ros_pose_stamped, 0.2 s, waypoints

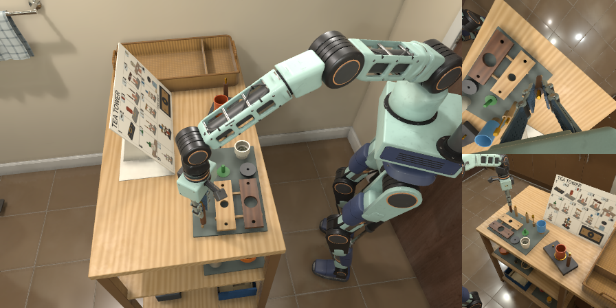R 535 433 117, 0 0 -100, 17 98 0, 18. Base. Camera 309 851 969, 19 -58 -79, -95 -31 0
pose: {position: {x: 0.5354, y: 0.4327, z: 0.1170}, orientation: {x: 0.087, y: 0.996, z: -0.001, w: 0.002}}
gripper: {position: 0.0178}
base: {forward: 0.0000, left: 0.0000, turn_left: 0.000}

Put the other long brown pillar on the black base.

pose: {position: {x: 0.5286, y: 0.3984, z: 0.1330}, orientation: {x: 0.087, y: 0.996, z: -0.001, w: 0.002}}
gripper: {position: 0.0120}
